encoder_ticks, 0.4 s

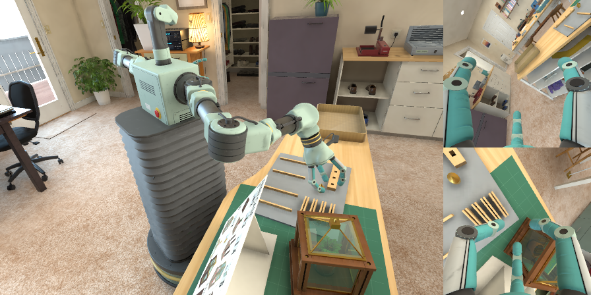R joints 89 118 -96 120 -146 91 -72, 213 -669 192, 16 -41 -90, -63 -74 23, 50, tips 0 -33 146, 28 17 147, -28 16 147. L joints 44 98 -65 117 3 41 123, 420 326 334, 57 -81 -13, -79 -50 -36, 142, tips 0 82 147, 71 -41 147, -71 -41 147. Torso joints 334. Base. Camera -418 -973 740, 49 69 -52, 79 -61 -7
3064,3386,951,3413,389,3082,1228,50,0,-33,146,28,17,147,-28,16,147,2550,3167,1311,3381,2079,2514,3442,142,0,82,147,71,-41,147,-71,-41,147,334,0,0,2048

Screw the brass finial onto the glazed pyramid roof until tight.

3074,3207,872,3302,547,3031,1240,50,0,-33,146,29,16,147,-29,17,147,2551,3168,1310,3382,2079,2514,3441,142,0,82,147,71,-41,147,-71,-41,147,334,0,0,2048
